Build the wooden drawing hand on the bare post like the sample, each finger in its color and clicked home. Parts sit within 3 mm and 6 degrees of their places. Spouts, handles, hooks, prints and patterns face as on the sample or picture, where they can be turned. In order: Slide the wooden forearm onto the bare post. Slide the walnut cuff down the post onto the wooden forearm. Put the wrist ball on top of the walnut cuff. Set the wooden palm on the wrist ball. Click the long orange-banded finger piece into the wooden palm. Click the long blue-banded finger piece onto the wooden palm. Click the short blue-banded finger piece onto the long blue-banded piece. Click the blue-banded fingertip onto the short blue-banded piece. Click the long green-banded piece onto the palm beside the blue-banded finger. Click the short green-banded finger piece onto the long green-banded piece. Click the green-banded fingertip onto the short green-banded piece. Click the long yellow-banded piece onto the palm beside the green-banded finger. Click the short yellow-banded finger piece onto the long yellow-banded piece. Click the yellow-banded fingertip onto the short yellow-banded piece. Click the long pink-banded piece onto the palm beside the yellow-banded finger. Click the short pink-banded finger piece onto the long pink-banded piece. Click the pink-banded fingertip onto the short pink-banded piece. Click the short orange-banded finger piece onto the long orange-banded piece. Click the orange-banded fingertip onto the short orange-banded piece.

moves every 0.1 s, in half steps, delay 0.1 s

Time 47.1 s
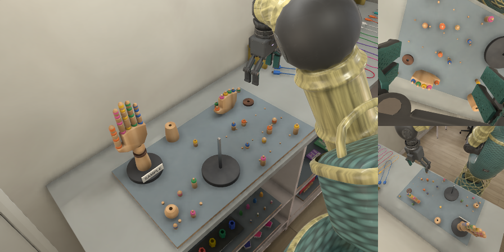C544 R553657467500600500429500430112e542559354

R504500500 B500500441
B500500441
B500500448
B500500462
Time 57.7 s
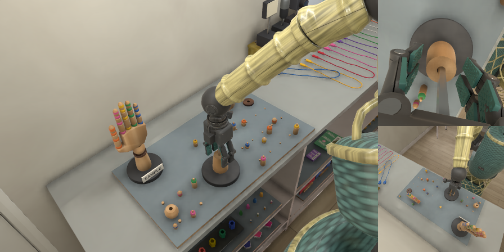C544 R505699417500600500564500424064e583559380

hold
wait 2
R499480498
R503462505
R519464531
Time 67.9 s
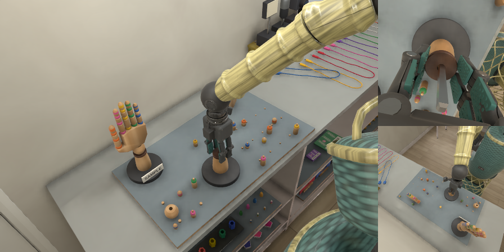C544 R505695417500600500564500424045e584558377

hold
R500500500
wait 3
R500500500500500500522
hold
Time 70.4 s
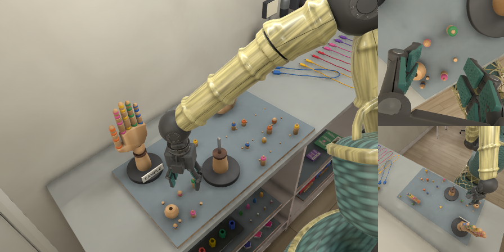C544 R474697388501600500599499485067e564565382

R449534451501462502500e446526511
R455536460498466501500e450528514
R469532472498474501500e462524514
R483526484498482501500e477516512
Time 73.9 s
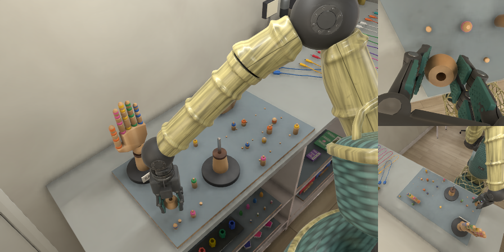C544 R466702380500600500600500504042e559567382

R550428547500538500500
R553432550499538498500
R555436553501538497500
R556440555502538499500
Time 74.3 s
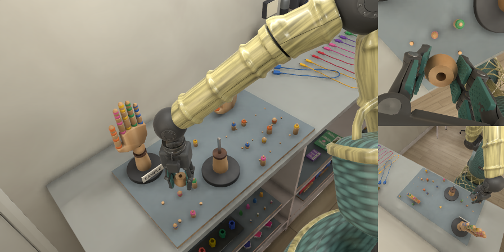C544 R477687390499600499597500475042e576560379

R559444555502540499500
R561448559501540497500
R564452560501538497500
R563456562502538499500e551484472
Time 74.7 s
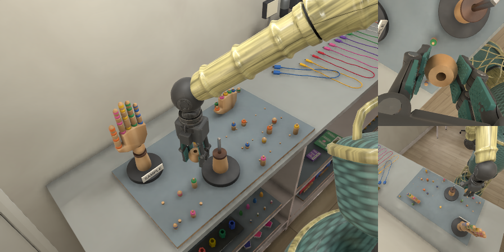C544 R490675403500600500585500448042e590556374

R565466561502538499500e543488474
R560480557502534499500e534492482
R544502541501526497500e514496489
R523516523501518497500e497498495
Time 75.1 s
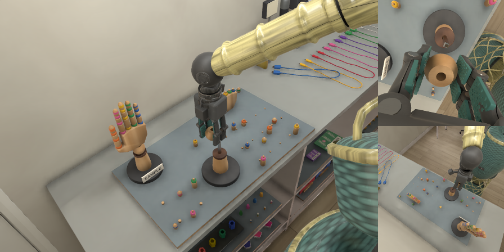C544 R503669415499600500569500427042e598554371

R508516509e491500496
R501506502e495498499
Re499498498
hold
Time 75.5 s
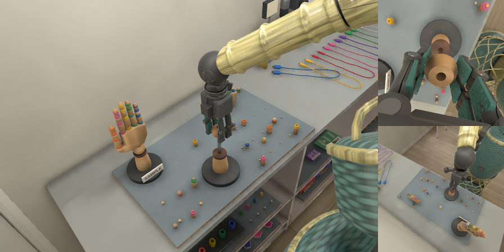C544 R505671417500600500564500424042e597554370

hold
hold
R500504500
R499508498
R499512498
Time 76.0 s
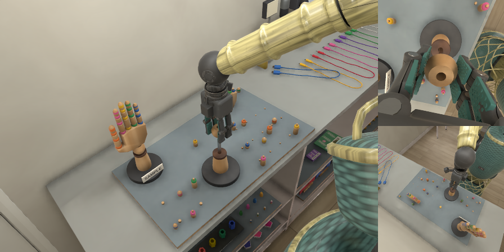C544 R505672417500600500565500424042e597554371

R500514500
R500518500
R500524500
R500538500
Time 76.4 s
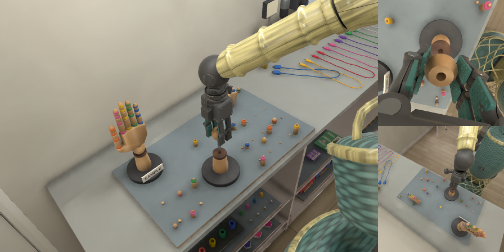C544 R505675417500600500564500424042e595554372

R500554500
R500564500
R500564500
R500548500
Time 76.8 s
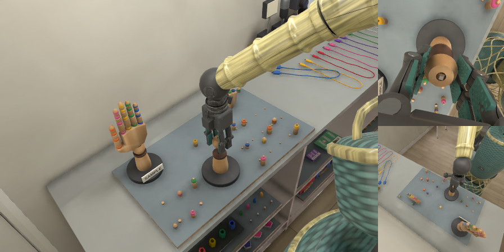C544 R505687417501600500565500424042e588557376

R500528500
R500512500
hold
hold
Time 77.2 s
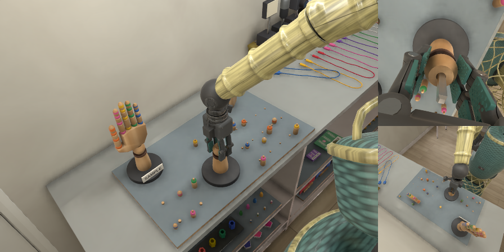C544 R505693417500600500565500424042e586557378

R500500500500500500523
hold
hold
hold
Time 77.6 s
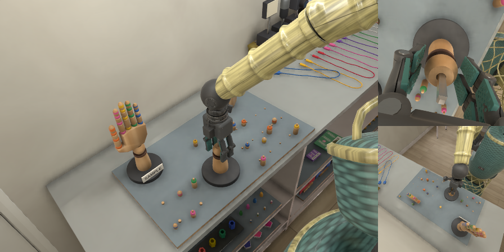C544 R505693417500600500565500424065e587557378

hold
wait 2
R499478498
R504460502
R527460518
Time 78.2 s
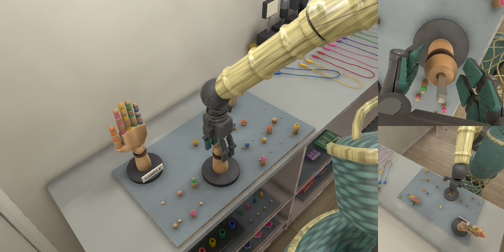C544 R505690417500600500565500424065e589556376

R549472538
R549482566
R538488587500502500484e531514535
R525494599e515518545
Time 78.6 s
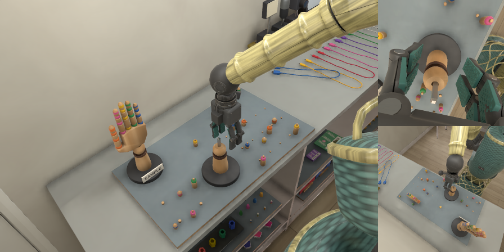C544 R514684428500600500564500424065e599558381

R519496601e507522550
R514500601e502526553
R511502603e497528553
R508504603e493530554
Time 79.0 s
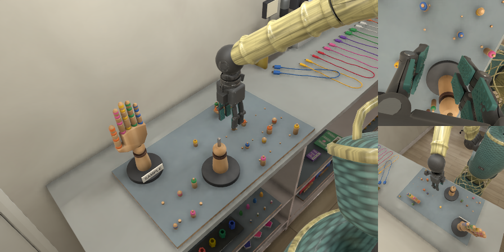C544 R518683450500600499564500423049e601563393

R505504602e491532555
R504504603e489536556
R504506603e486538555
R501510602e484540554
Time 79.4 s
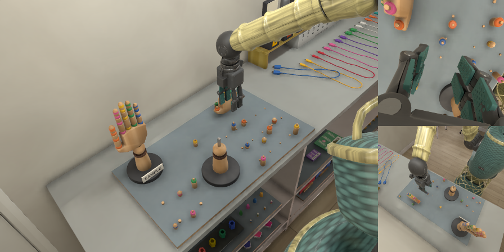C544 R519684472500600499564499423049e599571405

R500510600e482542555
R497514595e481544554
R498516585e480542547
R498516562e484534535
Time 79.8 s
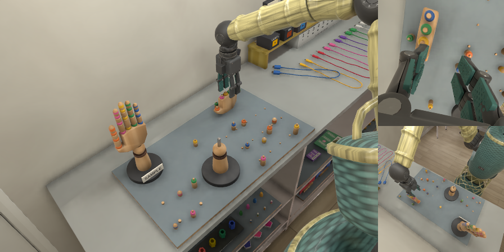C544 R519687494500600499564499423049e595581417

R498514536e490522522
R498508515e494510509
Re497502502
R499500498500498500500
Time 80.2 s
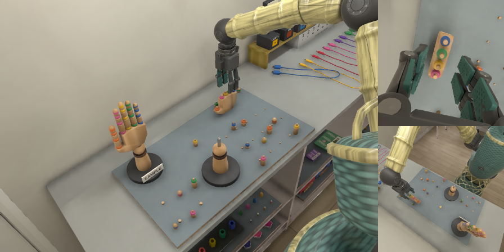C544 R519690501500600500564500423049e593584420

hold
hold
hold
hold
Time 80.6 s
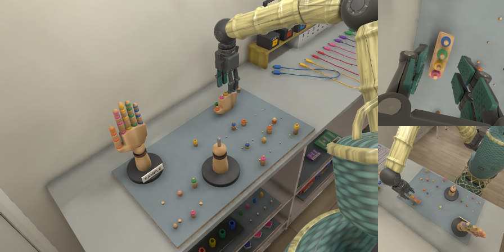C544 R519690501500600500565500424049e594584421

R499498498
R498498497
hold
hold
hold
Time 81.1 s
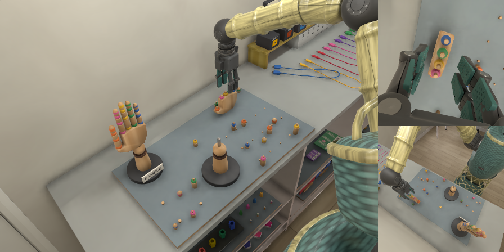C544 R519689501500600500565500424049e593584420

R497510499
R497524499
R499540498
R499548498
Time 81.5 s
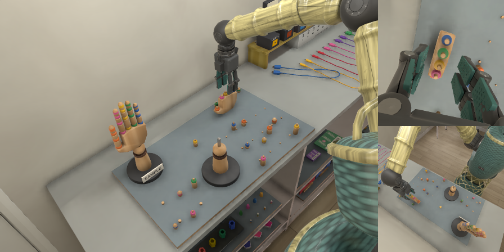C544 R519693501500600500565500424049e592585422

R499550498
R499548498
R500538500
R500526500
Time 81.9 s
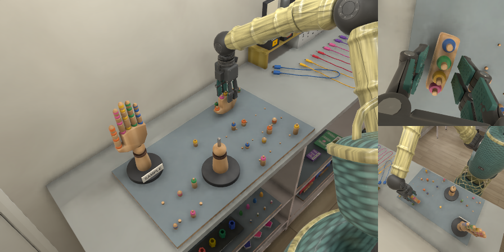C544 R519704500500600499565499424049e590589425

hold
R499502498
R499498498500500500460
R500498500500500500460
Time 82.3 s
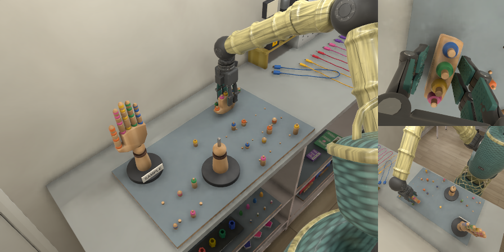C544 R518706500500600500565500424049e590589425

R500498500500500500460
R500498500500500500473
hold
hold
hold
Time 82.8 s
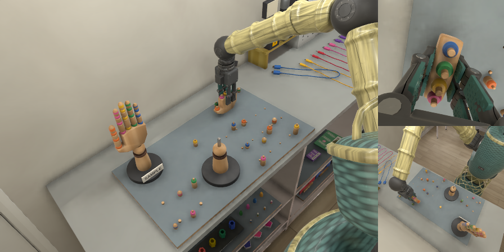C544 R518706501500600499565500424028e590589425

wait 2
R499472498
R500446496
R495428477
R492426456
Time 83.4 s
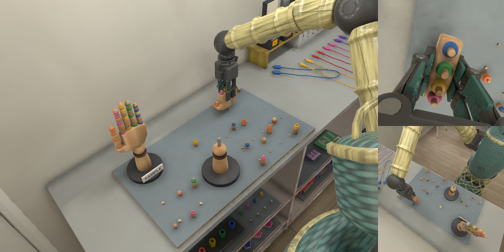C544 R518697499500600499565500424028e592585421

R489428435
R485432418500500500500
R484440407
R482446404
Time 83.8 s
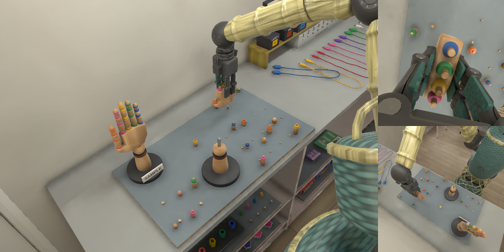C544 R515682482500600500565501424028e595574409

R482452401
R482454401
R481456399
R480458397
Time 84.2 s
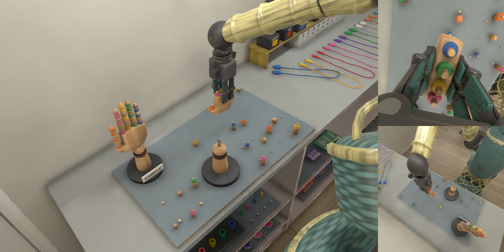C544 R512672461500600500565501424028e598564394

R482460396
R482460396
R482464396
R479466396
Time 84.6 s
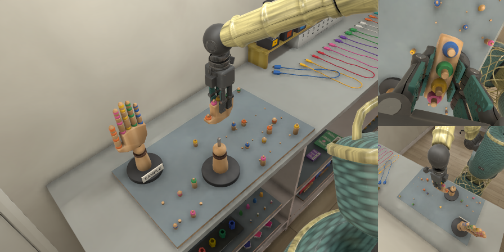C544 R508664438500600500565500424028e600557380

R478470399
R481474406
R487486428
R491494454
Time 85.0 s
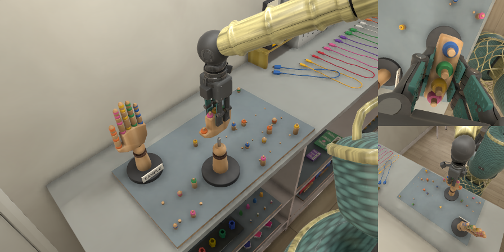C544 R505659419500600501565500424028e601553367

R494498478
R499500494
hold
R500500500500502500500
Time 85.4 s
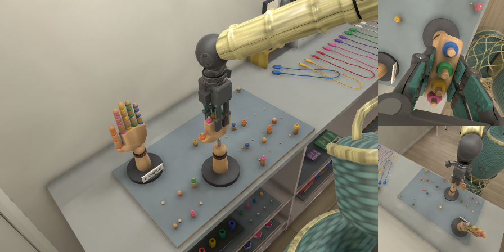C544 R504659416500600500565500424028e601552366

hold
hold
R498502501
R499508503
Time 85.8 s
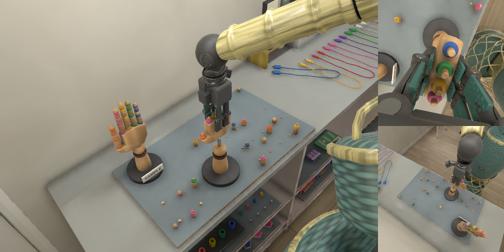C544 R504659416500600500564500423028e601552366

R499512503
R500514500
R501518497
R501522497
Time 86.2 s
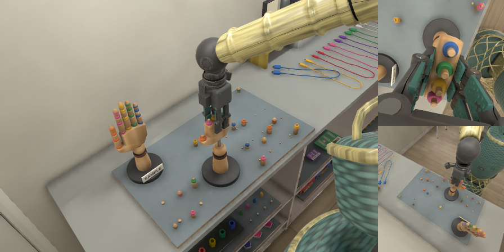C544 R504663416500600500564500423028e600553367

R500532500
R498544501
R498540501
R499526498
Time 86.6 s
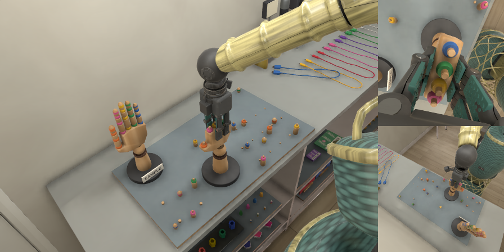C544 R504671417500600500564500423028e597554370

R499510498
hold
hold
R500500500
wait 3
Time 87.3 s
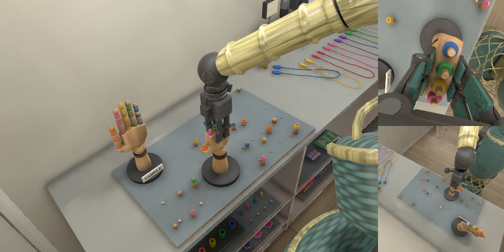C544 R504672416500600500564500423028e596554370

hold
hold
hold
hold
R500500500500500500520
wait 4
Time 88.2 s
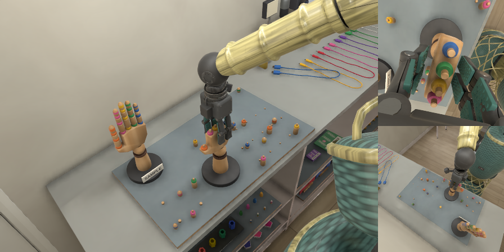C544 R504672417500600500564500423048e596554370

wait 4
R500500500
hold
hold
R500482500
R502468503
R524478521
R550502540
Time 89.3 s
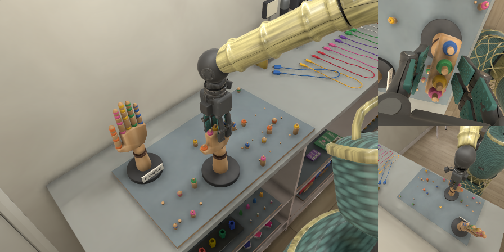C544 R505668417500600500564500423048e600553370

R567522553
R573530559500498500488
R572536557502492499500
R572540557502484499500
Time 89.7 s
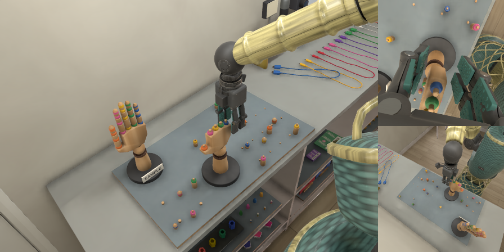C544 R519673429499600500565500424039e610556377

R572544557500482500500
R571544555500482500500
R570548554502482499500
R567550553502482499500
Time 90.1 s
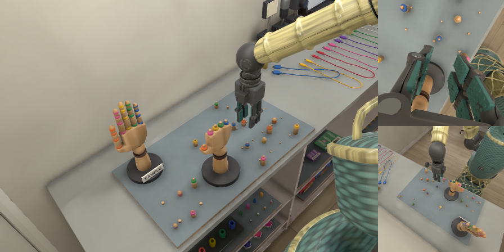C544 R535682441499600499575500433036e622562388

R564554552501484497500
R562558549501484497500
R554562542502484499500
R542562535502484499500
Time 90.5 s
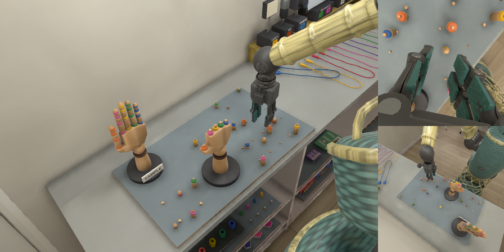C544 R549695452500600499582500443036e630569398

R527550521502488499500
R512536509502492499500
R504516502
hold
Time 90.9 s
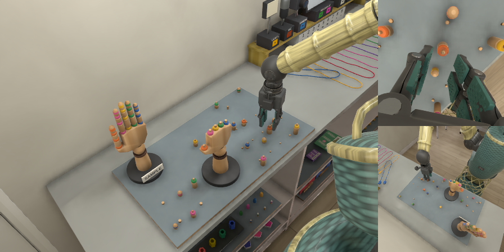C544 R554705456500600500587500450036e630572403

hold
hold
R496510498
R494524494
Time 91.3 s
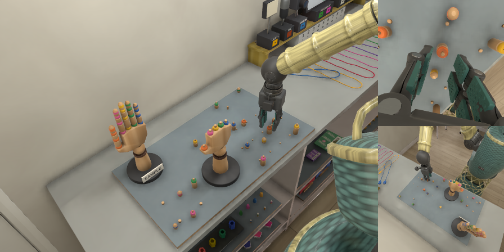C544 R554706456500600500587500450036e629572403

R495540496
R498546497
R499538498
R500526500501500502464
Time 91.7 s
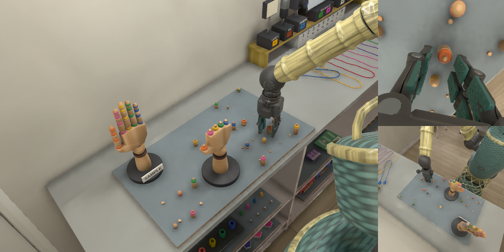C544 R553714456500600500587500450036e625574407

hold
R500502500500500500500
hold
hold
